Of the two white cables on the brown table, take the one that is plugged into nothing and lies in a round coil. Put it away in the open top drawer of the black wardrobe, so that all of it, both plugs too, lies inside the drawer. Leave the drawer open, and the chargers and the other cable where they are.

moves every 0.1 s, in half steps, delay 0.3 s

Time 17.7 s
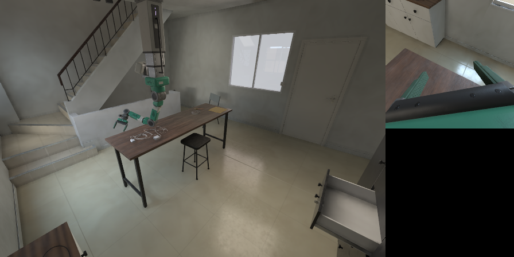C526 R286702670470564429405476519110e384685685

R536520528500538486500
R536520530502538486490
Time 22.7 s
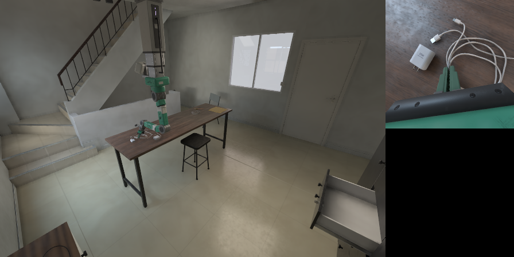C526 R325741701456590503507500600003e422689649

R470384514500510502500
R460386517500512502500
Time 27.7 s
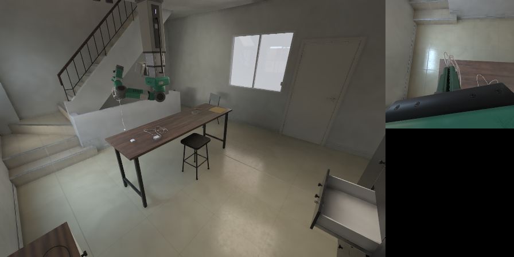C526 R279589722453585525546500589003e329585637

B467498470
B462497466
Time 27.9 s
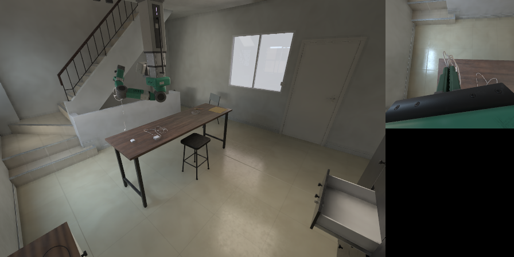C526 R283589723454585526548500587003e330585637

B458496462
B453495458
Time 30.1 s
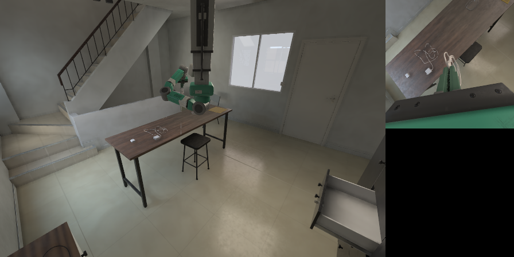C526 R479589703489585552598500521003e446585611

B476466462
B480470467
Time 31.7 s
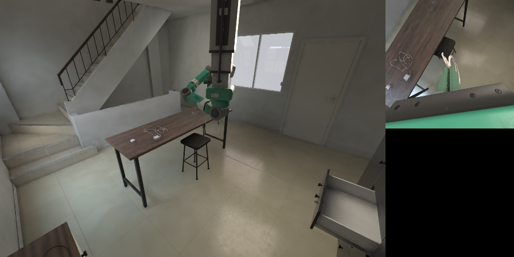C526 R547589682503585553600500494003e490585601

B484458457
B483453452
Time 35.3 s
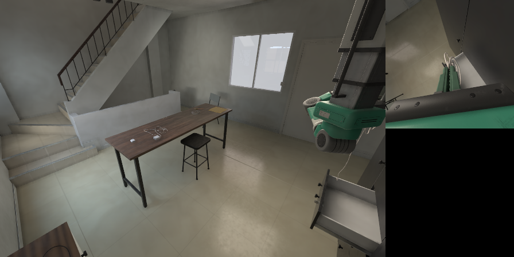C526 R798589497548585523543500410003e701585507

hold
hold
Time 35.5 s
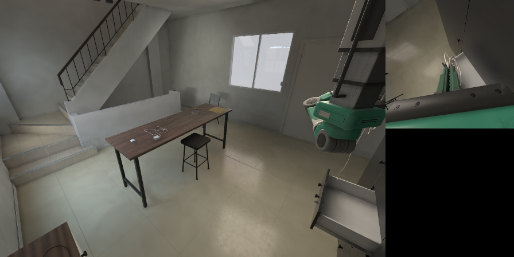C526 R798589497548585523543500410003e701585507

hold
hold
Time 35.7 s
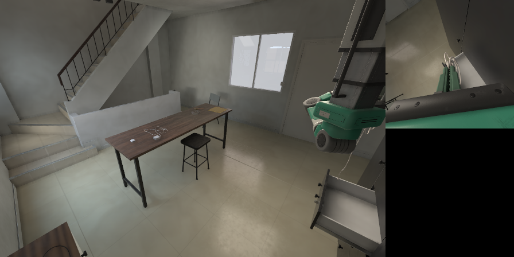C526 R799589497548585523543500410003e701585507

hold
hold
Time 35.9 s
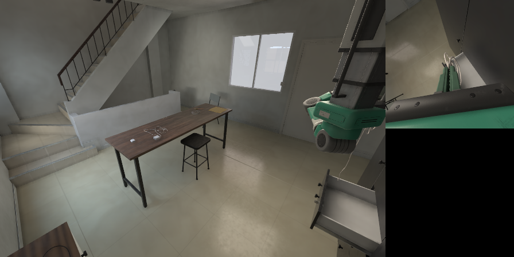C526 R799589497548585523543500410003e701585507

hold
hold
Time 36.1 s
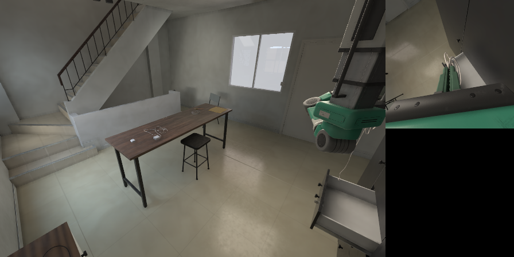C526 R799589497548585523543500410003e701585507

hold
hold
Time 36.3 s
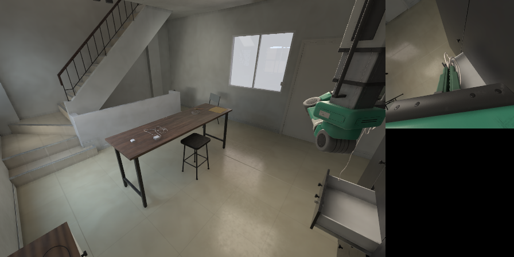C526 R799589497548585523543500410003e701585507

hold
hold
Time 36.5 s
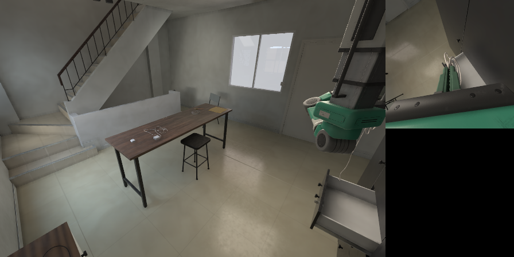C526 R799589497548585523543500410003e701585507

hold
hold
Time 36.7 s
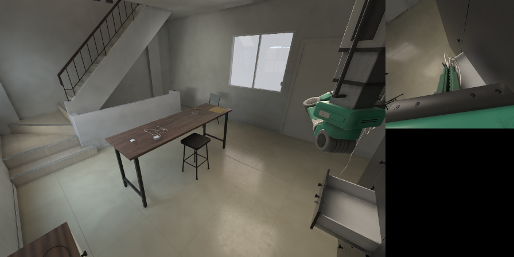C526 R799589497548585523543500410003e701585507

hold
hold
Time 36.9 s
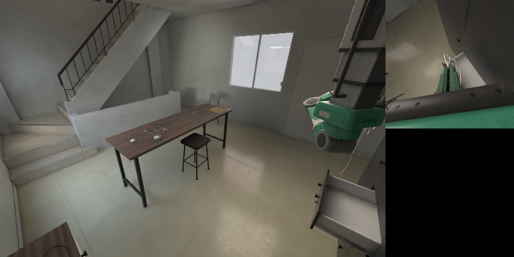C526 R799589497548585523543500410003e701585507

hold
hold
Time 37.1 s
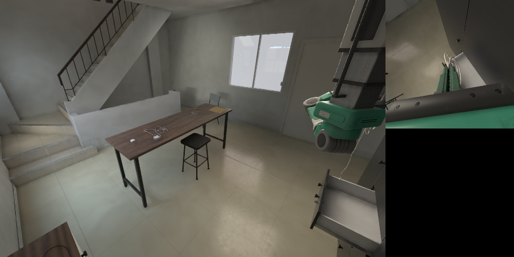C526 R799589497548585523543500410003e701585507

hold
hold
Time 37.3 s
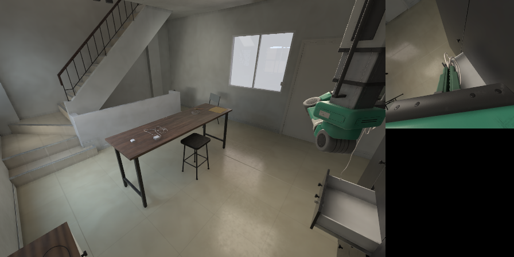C526 R799589497548585523543500410003e701585507

hold
hold
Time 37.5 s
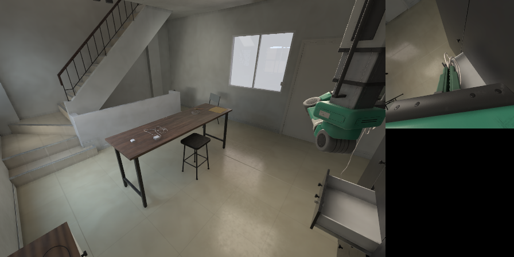C526 R799589497548585523543500410003e701585507

hold
hold
hold
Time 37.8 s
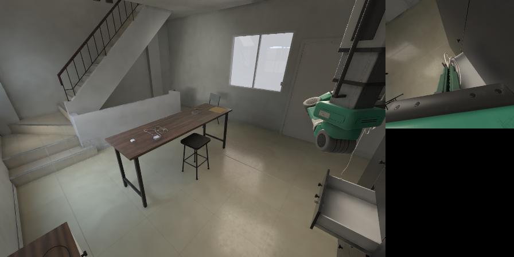C526 R799589497548585523543500410003e701585507

hold
R520516489
R541534476
R560548466
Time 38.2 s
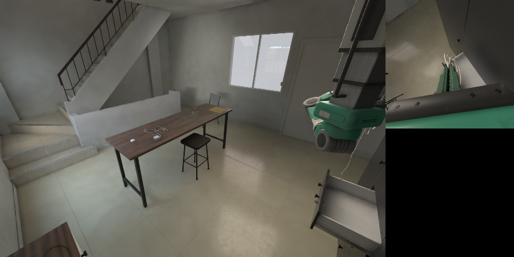C526 R799589497548585523543500410003e701585507

R567558462500498500500
R568574464499498501500
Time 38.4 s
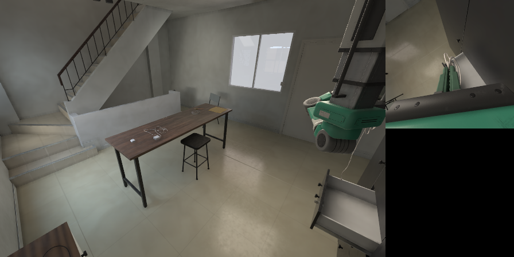C526 R801591496548585523544500410003e704586507

R561590468e544534485
R547604479
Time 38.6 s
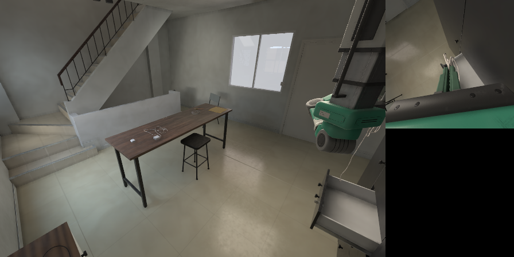C526 R807597492547585523544500410003e709588505

R534614489500500500500
R518618499499498501500
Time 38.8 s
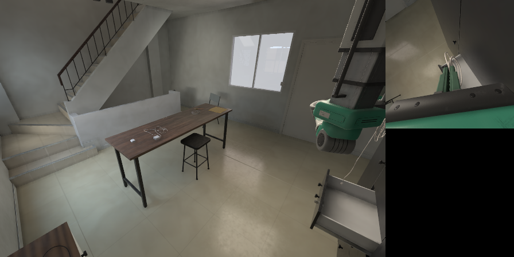C526 R814604489546586523544500410003e714592503

R508620503
R501620501e486560506
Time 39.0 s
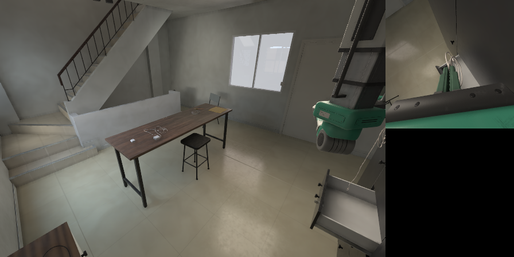C526 R818615487546586523544500410003e716597503

R497620497
R489616491499498501500
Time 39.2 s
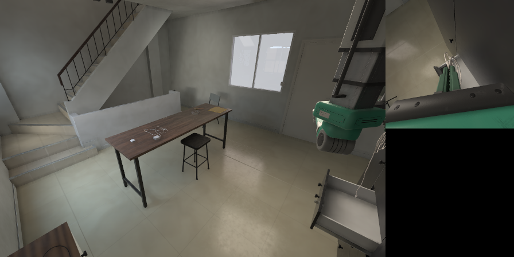C526 R820624487546586523545500411003e716601503

R483618483
R478616474
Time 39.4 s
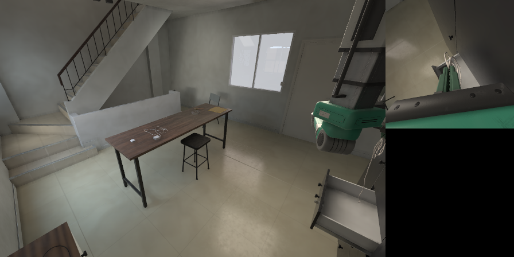C526 R820639487545586523545500411003e714610503

R473612470
R468612467499498501500
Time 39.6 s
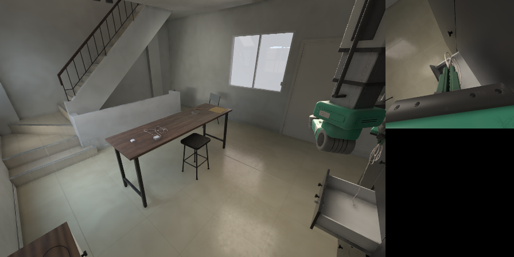C526 R819651486545586523546500411003e713617503

R468610464
R468612464
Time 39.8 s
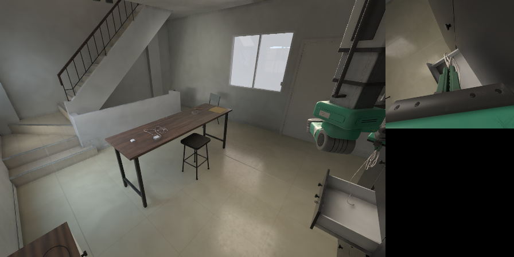C526 R817663483545586523546500411003e710624503

R468610464499500501500
R466610466
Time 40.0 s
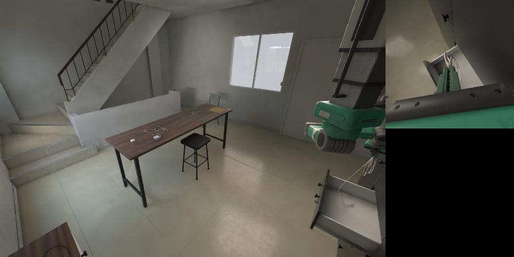C526 R813674480544587523547500412003e708630502

R466610466500498503500
R468610467
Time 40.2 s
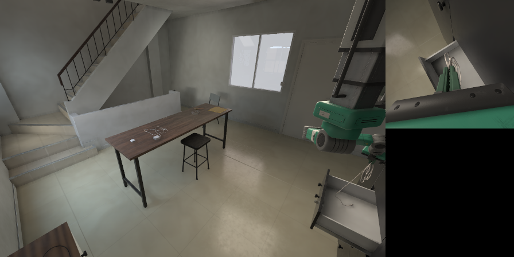C526 R810685476544587523547500412003e706636500

R471610464
R468610464499500501500
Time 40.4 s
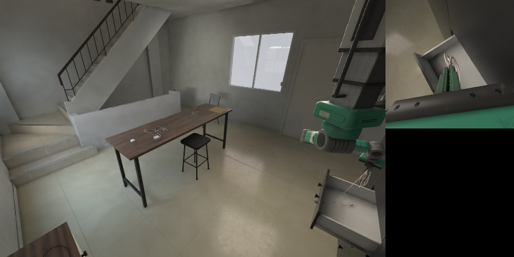C526 R807696473543587523547500412003e704642498

R466610463499498501500
R466610466
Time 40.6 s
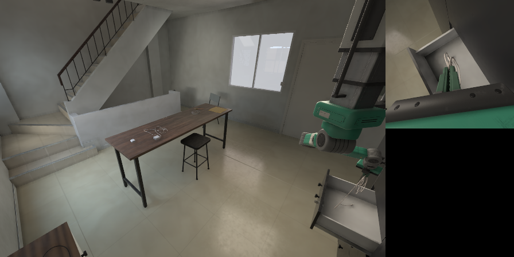C526 R804708470542588523548500412003e702648495

R469612466
R472614472499500501500
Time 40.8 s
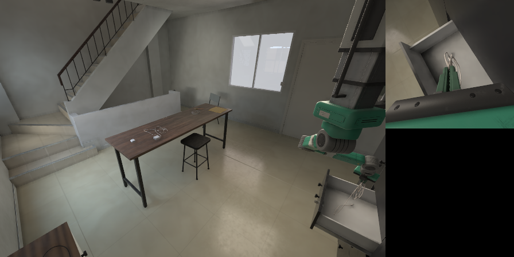C526 R801719466542588523548500412003e701653492

R478612474
R480616480
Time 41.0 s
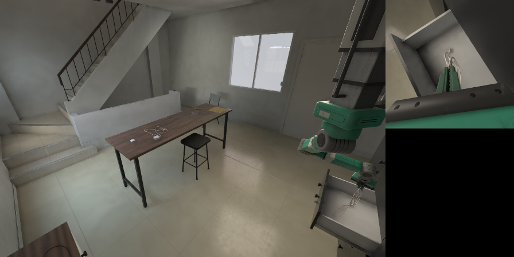C526 R797730462542588523549500413003e699658489

R485616482
R489614489
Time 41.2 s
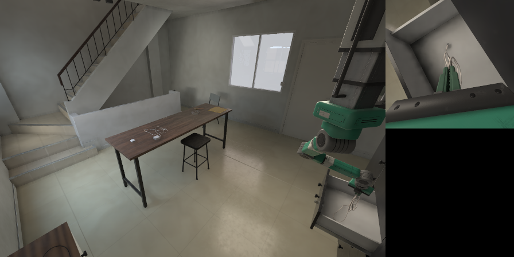C526 R795742460541588523549500413003e699663485

R493608493
R494594494
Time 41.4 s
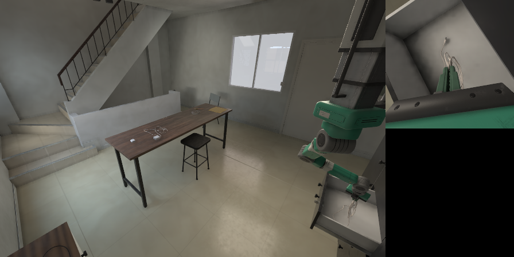C526 R793750458541588523549500413003e699665483

R496576496
R497558497
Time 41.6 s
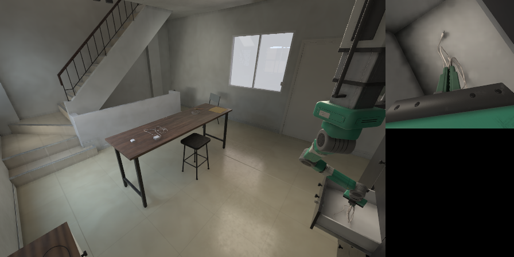C526 R792765457541588523549500413003e701670475

R499544499
R499526499
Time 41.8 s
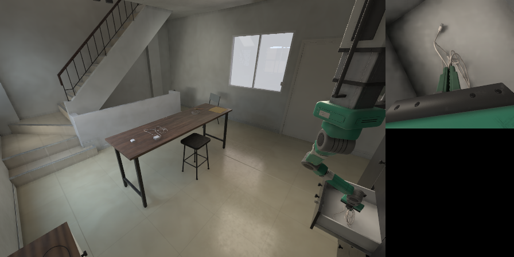C526 R792774456541588523548500413003e703673470

hold
hold
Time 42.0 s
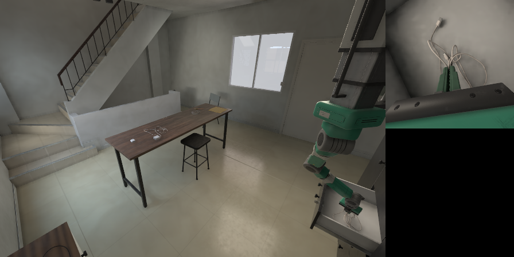C526 R791780456541588523548500413003e704674467

hold
hold
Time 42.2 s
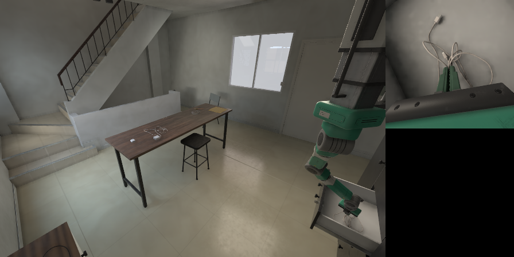C526 R791782456541588523549500413003e705675466

hold
R499500499500500500540
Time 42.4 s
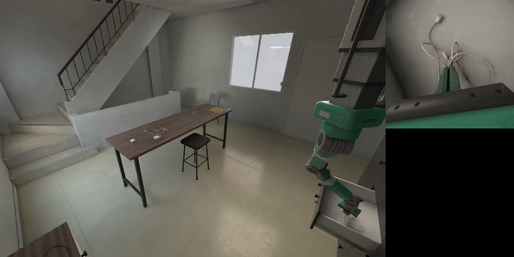C526 R791782456541588523549500413003e705675466

R499500499500500500540
R500500500500500500535
